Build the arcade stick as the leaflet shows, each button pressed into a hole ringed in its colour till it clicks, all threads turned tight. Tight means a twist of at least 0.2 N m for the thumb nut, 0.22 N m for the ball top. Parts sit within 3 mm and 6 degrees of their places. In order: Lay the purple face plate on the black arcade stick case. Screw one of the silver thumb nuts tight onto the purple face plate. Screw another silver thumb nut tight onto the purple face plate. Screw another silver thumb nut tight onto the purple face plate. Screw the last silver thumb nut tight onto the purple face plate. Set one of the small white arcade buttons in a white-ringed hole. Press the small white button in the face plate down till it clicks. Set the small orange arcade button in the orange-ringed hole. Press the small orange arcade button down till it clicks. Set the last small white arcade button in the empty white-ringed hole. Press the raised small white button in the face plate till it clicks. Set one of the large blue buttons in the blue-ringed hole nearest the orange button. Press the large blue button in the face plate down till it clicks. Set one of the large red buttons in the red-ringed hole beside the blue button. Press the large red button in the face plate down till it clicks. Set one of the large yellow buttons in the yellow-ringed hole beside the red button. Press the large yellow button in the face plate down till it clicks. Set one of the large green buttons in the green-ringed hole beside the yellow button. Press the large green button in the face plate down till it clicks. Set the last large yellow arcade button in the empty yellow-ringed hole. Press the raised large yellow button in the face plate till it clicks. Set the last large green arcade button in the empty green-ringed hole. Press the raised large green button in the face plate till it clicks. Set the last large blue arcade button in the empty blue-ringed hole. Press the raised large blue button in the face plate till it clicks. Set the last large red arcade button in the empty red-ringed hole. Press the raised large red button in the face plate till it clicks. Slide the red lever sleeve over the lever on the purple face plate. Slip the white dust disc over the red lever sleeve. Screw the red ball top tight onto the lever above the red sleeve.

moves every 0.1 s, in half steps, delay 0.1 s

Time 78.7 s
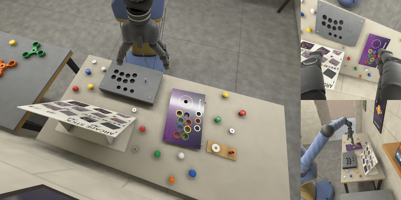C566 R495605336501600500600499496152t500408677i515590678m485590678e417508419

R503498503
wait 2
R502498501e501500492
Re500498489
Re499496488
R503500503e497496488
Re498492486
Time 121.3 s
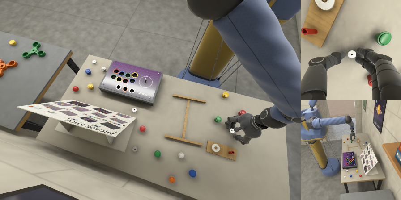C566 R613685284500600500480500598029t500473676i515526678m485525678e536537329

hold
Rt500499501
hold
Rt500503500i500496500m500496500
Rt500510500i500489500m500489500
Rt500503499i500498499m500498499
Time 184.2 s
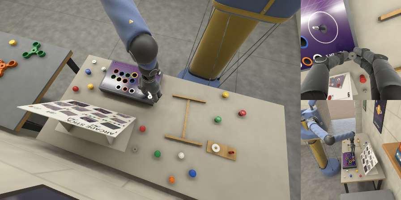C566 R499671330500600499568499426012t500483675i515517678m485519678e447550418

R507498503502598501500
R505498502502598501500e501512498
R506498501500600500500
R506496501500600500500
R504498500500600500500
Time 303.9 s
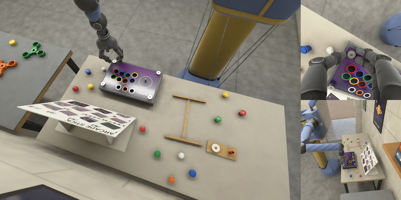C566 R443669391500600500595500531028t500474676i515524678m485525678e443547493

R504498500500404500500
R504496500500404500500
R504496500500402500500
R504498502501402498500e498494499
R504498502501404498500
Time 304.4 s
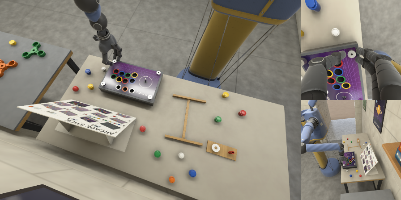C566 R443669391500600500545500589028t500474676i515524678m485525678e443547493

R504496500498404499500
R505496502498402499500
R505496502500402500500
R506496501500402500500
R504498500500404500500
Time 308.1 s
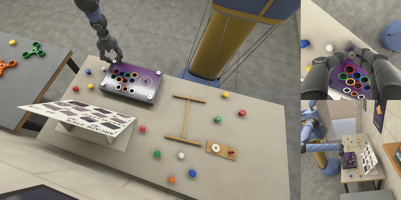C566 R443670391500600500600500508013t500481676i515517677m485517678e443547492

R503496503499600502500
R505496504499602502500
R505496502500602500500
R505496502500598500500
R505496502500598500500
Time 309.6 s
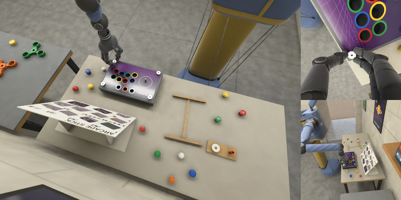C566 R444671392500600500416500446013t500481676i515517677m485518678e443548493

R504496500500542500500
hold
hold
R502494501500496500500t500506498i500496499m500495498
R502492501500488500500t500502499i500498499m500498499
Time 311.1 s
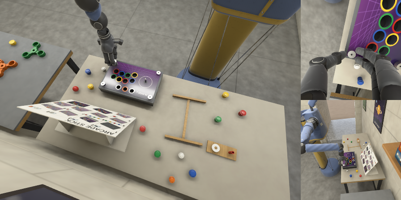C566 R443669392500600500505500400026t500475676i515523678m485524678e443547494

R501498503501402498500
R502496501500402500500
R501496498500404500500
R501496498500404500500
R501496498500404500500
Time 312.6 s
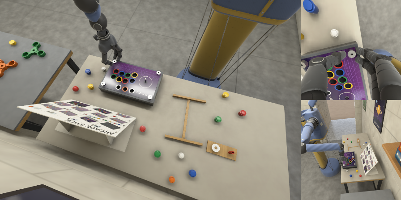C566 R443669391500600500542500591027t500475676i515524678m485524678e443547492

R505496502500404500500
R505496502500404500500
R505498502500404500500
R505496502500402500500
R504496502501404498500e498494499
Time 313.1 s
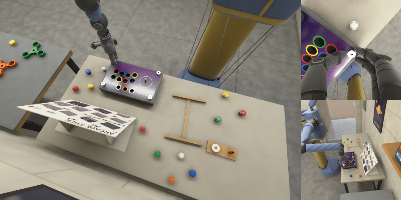C566 R444669391500600500456500590027t500475676i515524678m485524678e443547493

R504496502501404498500
R504496502500406500500
R505502504500418500500
R503504503498438499500
R504504502500464500500
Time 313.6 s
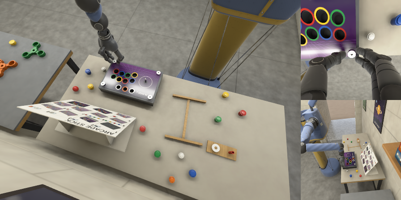C566 R444670391500600500405500531027t500475676i515524678m485524678e443547493

hold
hold
R502496501
Rt500503500i500497500m500496500
R502496501500502500500t500507500i500494500m500494500
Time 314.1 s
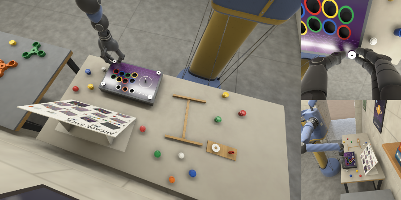C566 R444671391500600500402500521025t500475676i515523678m485523678e443547492

R504496500500504500500t500502500i500498500m500498500
R504496500500506500500t500501500i500498500m500498500
R504496500500512500500t500504500i500496500m500495500
R503496499500534500500t500504500m500495500
R503496499500556500500t500504500i500496500m500501500
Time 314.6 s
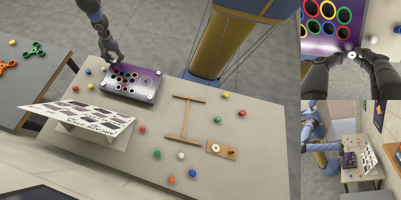C566 R444670391500600500406500534015t500481676i515518678m485519679e443547492

R503496499499576502500t500501500i500499500m500498499
R501496498499592502500t500504499i500498499m500494498e499498502
R500496500500598500500t500507497i500495498m500491497
R500496500500600500500
R500498500499600502500t500508497i500494498m500491497
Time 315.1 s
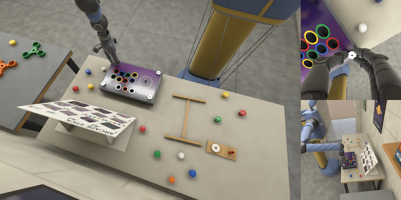C566 R444670390500600500459500591013t500482676i515517678m485518678e443547492

R500496500501598503500
R502496501502598501500i500494498e498496499
R502496501500600500500
R501496503499598502500
R501496503499598502500
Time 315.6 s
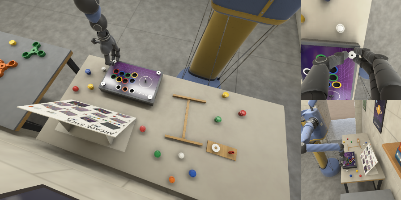C566 R443671391500600500546500589012t500482676i515517678m485517678e443547492

R501496503500598500500
R501496503500600500500
R501496503502600501500
R503496503502598501500e498494499
R503496503500598500500
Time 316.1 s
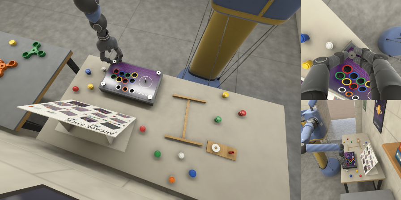C566 R442671391500600500598500520012t500482676i515517678m485517678e443547492

R503496503499598502500
R503496503499598502500
R504496502500592500500
R504496502500576500500
R504496502500552500500
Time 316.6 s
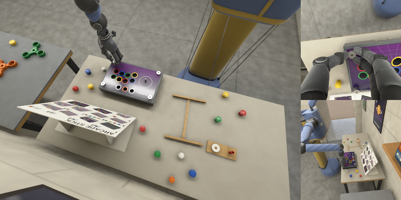C566 R443671392500600500584500446012t500482676i515517678m485517678e443547494

R504496502500526500500
hold
hold
R504496502500506500500
R504498502500514500500t500514494i500490496m500488496
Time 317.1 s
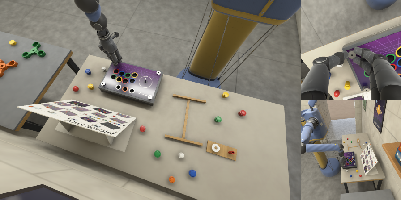C566 R443671392500600500573500431012t500482676i515517678m485517678e443548494

R504498502500530500500t500523489i500484493m500482493
R504498502500542500500t500524488i500482493m500480492
R504498502500550500500t500524488
R504496502502552501500
R504496502502552501500i500483493
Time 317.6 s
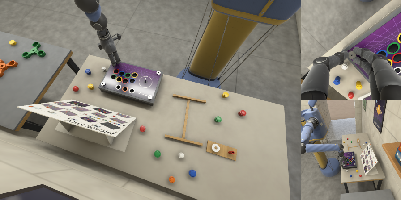C566 R443671392500600500543500410010t500483676i515516677m485516678e443548494

R504498500499550502500
R504498500499550502500t500521490i500484494m500482493
R504496502500550500500t500518492i500488495m500485494e498494499
R504498502500552500500t500517493i500489496m500486495
R504498500500552500500t500519492i500487495m500484494
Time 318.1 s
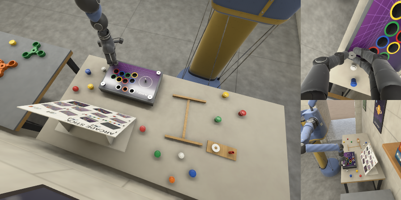C566 R443671392500600500499500400011t500483676i515516677m485517678e443547494

R504498500500552500500t500522490i500485494m500482493
R504498500500552500500t500524488i500484493m500480491
R502496501500500500500i500485494m500480492
Ri500487494m500478491
hold
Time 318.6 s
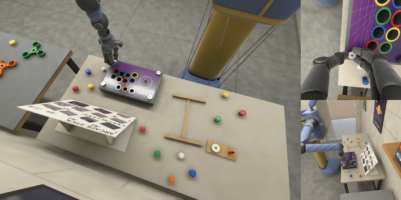C566 R444671392500600500480500402011t500483676i515514677m485518678e444548494

hold
hold
R500498500500502500500
R500498500500510500500
R502496501500518500500
R502498501499514502500
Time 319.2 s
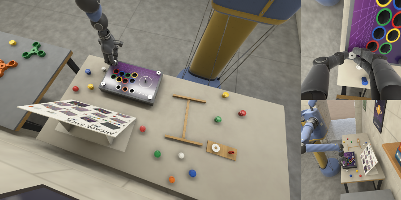C566 R444671392500600500474500404011t500483676i515514677m485519678e444548494

hold
hold
Rm500477490
Ri500486494
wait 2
R500496500500514500500
R500496500500528500500
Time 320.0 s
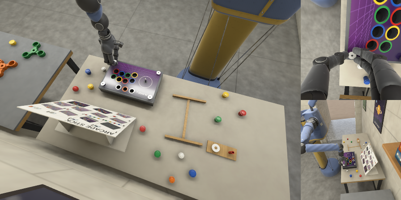C566 R444671392500600500468499405011t500483676i515513677m485519678e444548494

R500496500500534500500
R499496502500534500500i500488495m500476490
R499498502500534500500
R499498502500534500500i500491496m500475490
R498498504500536500500
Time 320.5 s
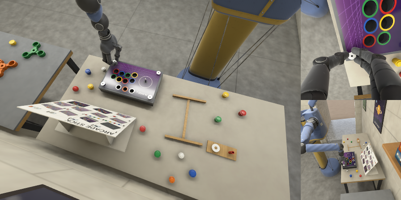C566 R444671392500600500442500419008t500484675i515510676m485520678e443548494

R498498504500536500500i500494497
R498498504500534500500
R498498504501534503500t500521490i500496498m500474489
R502498501500490500500
R501498503
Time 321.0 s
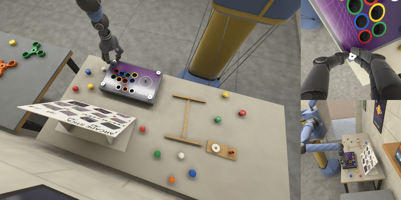C566 R445670391500600500427500431007t500485675i515509675m485520679e443549493

hold
Rm500476490
hold
R502498501499502502500
R502498501499510502500
R502498501500516500500t500519491i500496498m500476490
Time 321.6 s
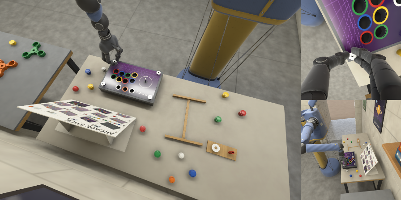C566 R445670391500600499428500430007t500485675i515509676m485520679e444549494

R502498501500518500500
R502498501500516500500i500497499m500473488
hold
R501498503t500520491m500471487
hold
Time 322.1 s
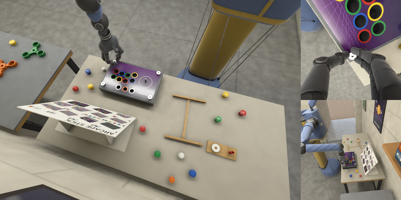C566 R445670391501600499422500438007t500485675i515509675m485521679e444549494

hold
Rt500519491i500498499m500473488
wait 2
R501498503500514500500i500499500m500472488
R502498501500526500500
R502498501501530503500t500518492
R501498503501530503500m500474488
R501498503500532500500i500501500m500473488
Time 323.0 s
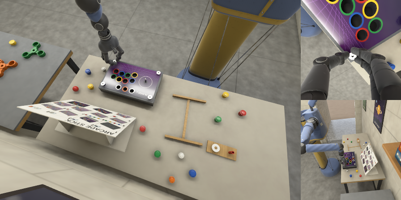C566 R445670391500600500413500451007t500485675i515508676m485521679e443549493

R501498503500532500500t500517492m500471487
R501498503500532500500
R503500503500528500500t500515493i500504502
R502500505502518501500
Rt500510496i500492496m500478492
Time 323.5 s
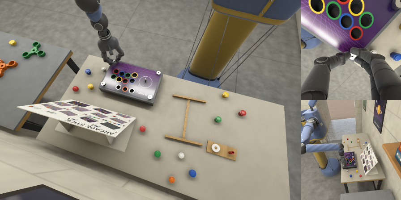C566 R445670391501600499403501476000t500492671i515509676m485521679e443549494

hold
Rt500510496i500493496m500480493
R502496501500500500500t500509497i500498500
Ri500498499
Rt500510496i500497499
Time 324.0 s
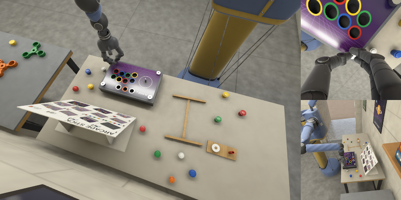C566 R444669391501600499403501477000t500491673i515505674m485519679e443549493

Rt500512494i500496498
R504496502500500500500
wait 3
Rm500483494
Rt500506497i500498499m500492497
Rt500499500i500501500m500501500
Rt500498500i500502500m500501500
Rt500497500i500503500m500502500
Rt500497500
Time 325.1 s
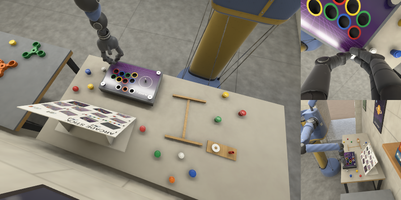C566 R444669391501600499403501477000t500490673i515506674m485521679e443549494

hold
Rt500498501i500502501
Ri500501500
Rm500501499
hold
hold
Rm500498500
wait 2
Rt500500499
R502498501499500502500
hold
R504498502t500501500m500498501
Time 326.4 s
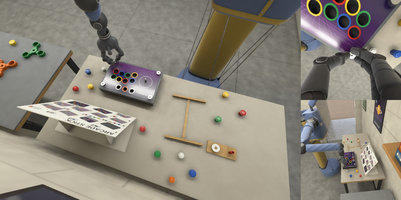C566 R444669391501600499403500477005t500487673i515508674m485521678e444549494

hold
hold
R505502502t500494501i500508501m500503499
R506506505t500487503i500514503m500506499
R506502505t500484503i500514503m500506499
R505494502t500489502i500511503m500504499
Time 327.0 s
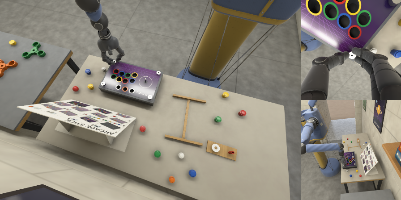C566 R445670391501600499403500477019t500479675i515517675m485525679e444549494

R504486502t500497501i500508503m500501500
R502482501i500504501m500499500
R502480501i500501500
R502478501500496500500
R502478501502484501500
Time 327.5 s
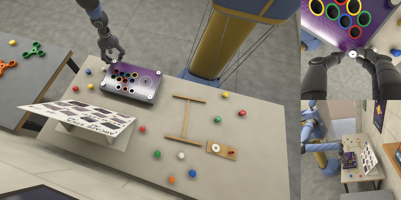C566 R445667391501600499403500477030t500473677i515526678m485526678e444548495

R502478501502468501500
R502480501500450500500
R499482502500434500500
R497484501500420500500
R496488500500412500500
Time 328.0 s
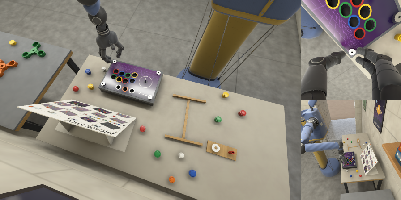C566 R444662391500600500421500439030t500473677i515526678m485526678e444548495

R495492502500408500500
R494496504502406501500
R497500503502404501500
R499502502500402500500e497494497
R502504501500402500500
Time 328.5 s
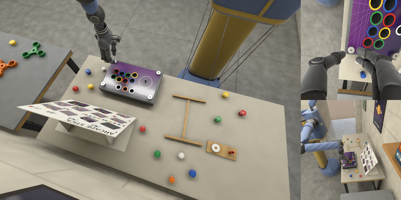C566 R443662392500600500493500400030t500473677i515526678m485526678e444548495

R502502501500402500500
R504502502500412500500
R502500501498422499500
R502500501500436500500
R504500502500450500500
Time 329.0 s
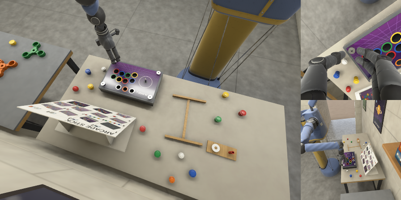C566 R442663392500600500566500425030t500473677i515526678m485526678e444548495

R504498500500470500500
R502498501
hold
hold
hold
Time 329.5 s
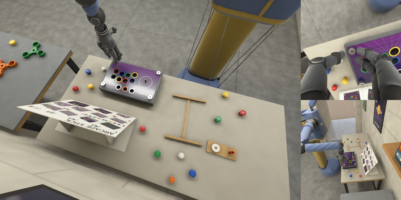C566 R442664392500600500579500439030t500473677i515526678m485526678e444548495

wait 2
R504502502t500501500m500499500
R505510502t500504499i500497499m500497499
R505518502t500502500i500499500m500498500
R504520502t500499500m500500501
R504518502t500499501m500501501
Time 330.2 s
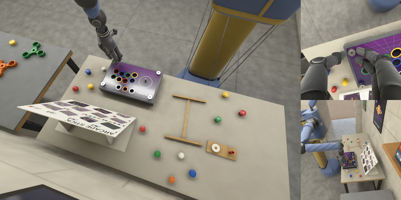C566 R443668392500600500579500438027t500475676i515525678m485524678e444549494

R504514502t500499500
R504506502
R504500502
hold
R502498501
hold
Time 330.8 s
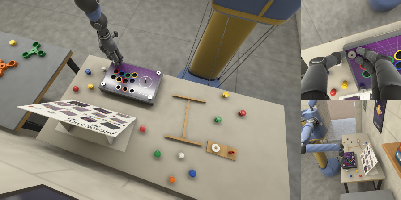C566 R443670392500600500579500438028t500474676i515525678m485525679e444549494

hold
Rt500504500i500496500m500495499
R503498499500504500500t500510500i500489500m500494499
R503500499t500506500i500490500m500494499
R502500501500504500500t500505500i500495500m500495500
R504498502500506500500t500499500i500501500m500496500
R504498502499510502500t500502499i500497499m500500499
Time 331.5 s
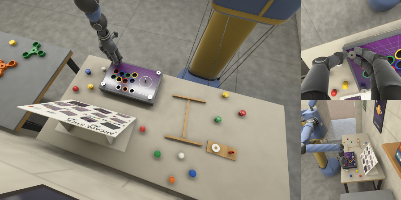C566 R443670392500600500577500436015t500480677i515518679m485519678e444549494

R504498502499526502500t500506498i500494498m500498499
R503498503500540500500t500507498i500493498m500497499
R504498502500532500500t500507498m500496499
Ri500494498
Rm500495498
